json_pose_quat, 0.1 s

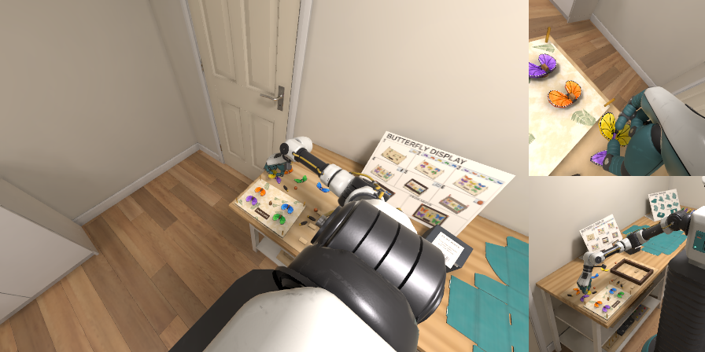R 424 -519 71, -3 -1 -100, 93 36 -3, 8, tips 17 29 108, 18 59 109, 7 45 65, -10 42 57, -22 42 52. Base. Head -46 49. Camera 46 -63 739, 46 -47 -75, -72 -70 0
{"arm": {"position": [0.424, -0.519, 0.071], "rotation": [0.007, -0.564, -0.826, 0.012], "gripper": 0.008, "thumb": [0.017, 0.029, 0.108], "index": [0.018, 0.059, 0.109], "middle": [0.007, 0.045, 0.065], "ring": [-0.010, 0.042, 0.057], "little": [-0.022, 0.042, 0.052]}, "base": [0.000, 0.000, 0.000], "head": [-0.800, 0.849]}

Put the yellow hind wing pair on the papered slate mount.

{"arm": {"position": [0.413, -0.495, 0.077], "rotation": [0.010, -0.459, -0.888, 0.014], "gripper": 0.000, "thumb": [0.018, 0.031, 0.105], "index": [0.020, 0.052, 0.106], "ring": [-0.010, 0.042, 0.058]}}
